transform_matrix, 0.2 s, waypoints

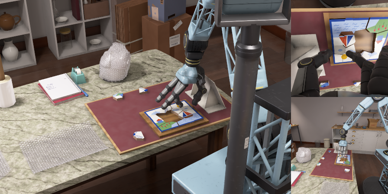R 570 -162 819, 0 11 -99, 24 97 10, 42, tips 0 -35 175, 30 124 158, 0 30 177, -30 123 159. Base. Camera -690 913 1878, 70 -48 -53, -57 -82 -2
matrix: -0.971 0.241 0.002 0.570 0.240 0.965 0.105 -0.162 0.023 0.103 -0.994 0.819; gripper: 0.042; thumb: 0.000 -0.035 0.175; index: 0.030 0.124 0.158; middle: 0.000 0.030 0.177; ring: -0.030 0.123 0.159
base: 0.000 0.000 0.000

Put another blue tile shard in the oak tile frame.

matrix: -0.964 0.266 0.005 0.579 0.265 0.959 0.105 -0.159 0.023 0.103 -0.994 0.828; gripper: 0.041; thumb: 0.000 -0.035 0.176; index: 0.030 0.125 0.157; middle: 0.000 0.032 0.178; ring: -0.030 0.125 0.157
